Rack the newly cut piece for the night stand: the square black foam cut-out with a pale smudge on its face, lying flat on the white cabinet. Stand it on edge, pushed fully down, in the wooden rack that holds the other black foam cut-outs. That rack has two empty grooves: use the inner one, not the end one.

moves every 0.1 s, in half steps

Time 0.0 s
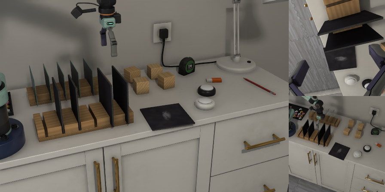C527 R474591505500600500462500592092e416513484

R500500500500500500460
R506500506500494500460
R516500516499482498460
R529500525498470497460
R538500533498460497460
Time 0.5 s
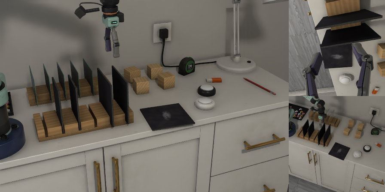C527 R477591508501600499452501588049e418514485

R544500539498454497460
R546500542500450496460
R546500542499450494473
R546500542499450494500
R546504542497450495500
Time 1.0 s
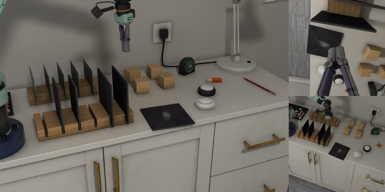C527 R487591517505600499424504565000e425518491

R546508542497450495500
R545524541497452495500
R544544539499452494500
R543566537499452494500
R540582536500450496500
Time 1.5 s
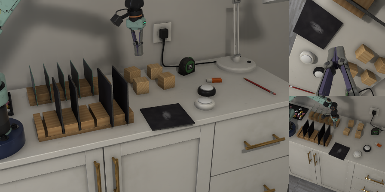C527 R496599525508600500407508535000e433526498

R538590536500450496500
R539594535499450494500
R539596535499450494500
R539596535497450495500
R537602534497452495500
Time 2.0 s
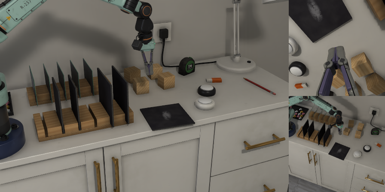C527 R505619532511599502401511499000e442539506

R537610534499452494500
R533614532500458496500
R530614526500466496500
R523600519499476498500
R514580512499484498500
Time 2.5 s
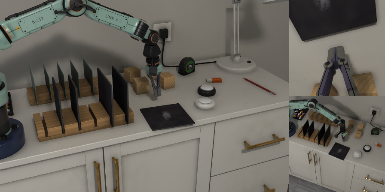C527 R511642538513599504405513473000e450558511

R510552508
R505528504
hold
hold
hold
R501508497
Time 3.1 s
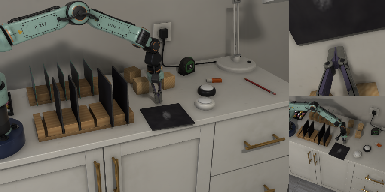C527 R512647539513599504405514471000e452565511

R502514496
R503516493
R504508491
R506504483
R509502469
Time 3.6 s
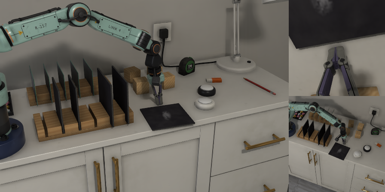C527 R512649537513599504405514471000e452566511

R513502455
R515502447
R516502449
R516502453
R511502468
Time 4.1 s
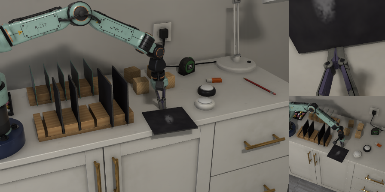C527 R515649528513599504405514471000e454564507

hold
hold
hold
hold
R498476497503498493536
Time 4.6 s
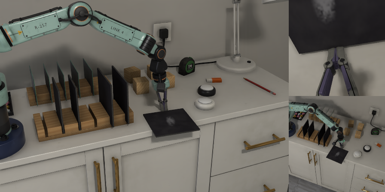C527 R516649526513599504405514471000e455564506

R498454485507496489500
R497446453513492478500
R499460412516492472500
R498476384519490465500
R500484374521490464500
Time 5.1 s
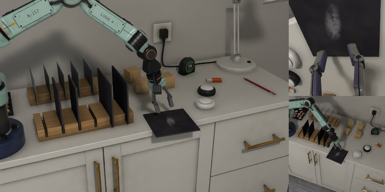C527 R516641511530594515411533468036e451550502

R499490382522490463500
R500496395521490462500
R500502418523490461500
R501504439523488461500
R501506451523488461500
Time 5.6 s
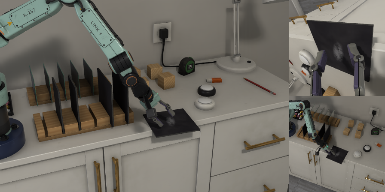C527 R515640494550581531425558469036e453546489

R501506455523488461500
R501506455523490461500
R500508453523490461500
R500506453523490461500
R501508455523490461500
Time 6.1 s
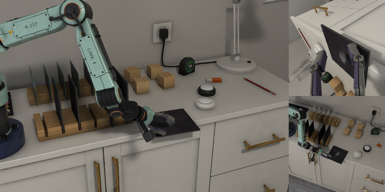C527 R516642483568555549450583476036e459556474

R501510460523490461500
R501516467523488461500e509596406
R499524479523488461500e499606405
R499532491522488459500e490616408
R498536501522490459500e480624419
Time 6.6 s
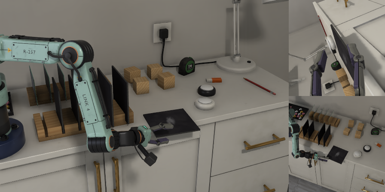C527 R516646478575525562477597488036e461576455

R497538502523490461500e467630424
R497534502521490464500e458622434
R498528501518492471500e456608450
R499516498511496479500e468572470
Re483536487
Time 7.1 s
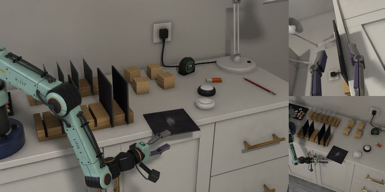C527 R515652479574501567500600500036e454599442

hold
hold
hold
R501500518e501498502
R502500534e503496501
R503500547e504496502
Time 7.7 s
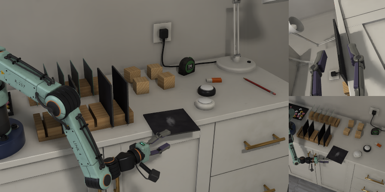C527 R515652481574500567500600500036e453601442

R503500552e502496503
R504498546
R502498538
hold
hold
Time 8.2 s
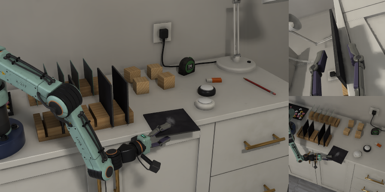C527 R516652489574500567500600500036e454600443

R499500503
hold
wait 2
R500500500500500500464
hold
hold
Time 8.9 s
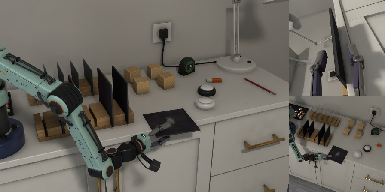C527 R516652490574500567500600500029e454600444

hold
hold
hold
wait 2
R500488500
R500466500499500503500
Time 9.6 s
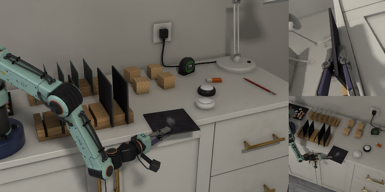C527 R516652490574500567500600500004e454600443

R497438499498498508500
R490412499492498519500
R485404498491498524500
R483410499490498527500
R486436499492498521500
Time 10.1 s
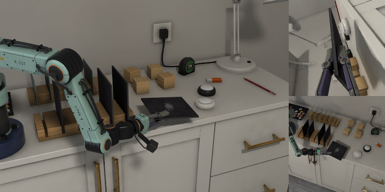C527 R514636489573512567488599496004e456575442

R491464501
hold
hold
R500498500
hold
R500496500499500503500
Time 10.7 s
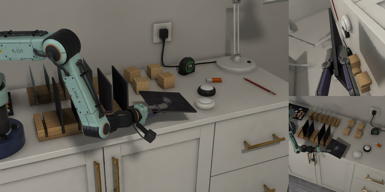C527 R513631490572517568483598493004e456567443

R495480503497500511500
R489458509493500520500
R482436513489498532500
R477422516486498539500
R474414515484498544500
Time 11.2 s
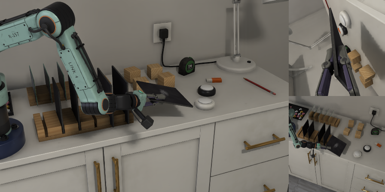C527 R510622491567532567468594488004e452550449

R473410516483498545500
R474408515483498545500
R474408515483498545500
R474408515483498545500
R473408516484498547500
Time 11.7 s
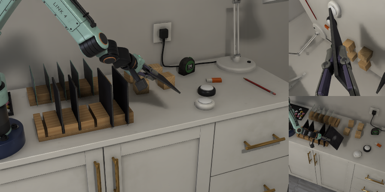C527 R505603495551559562440577477004e436525461

R473408516484498547500
R471410517484498547500
R463416513483498545500
R451426508483498545500
R426446500483498545500
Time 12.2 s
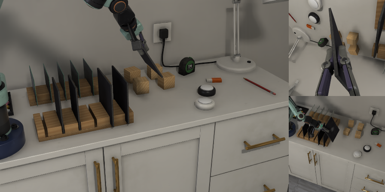C527 R498585498527579555419549468004e426517467

R403464493483498545500
R384480485484498547500
R376488483484498547500
R370496482484496547500
R376510483484496544500
